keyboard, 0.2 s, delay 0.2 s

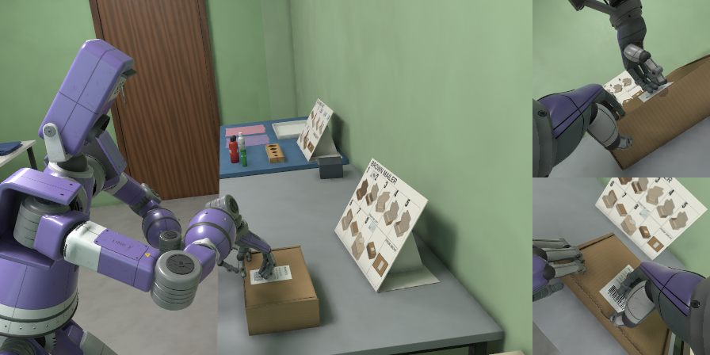R -98 678 1168, -17 98 -6, 92 17 34, 37, tips 15 20 124, 21 72 125, 4 72 125, -12 74 122. L -140 703 1269, 68 74 0, -74 68 0, 40, tips 14 -19 125, 21 -74 125, 4 -74 125, -13 -75 122. Base. Camera 779, -3 33 95, 100 9 0

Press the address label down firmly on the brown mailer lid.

R> d13 r1 w2 z4 L> x3
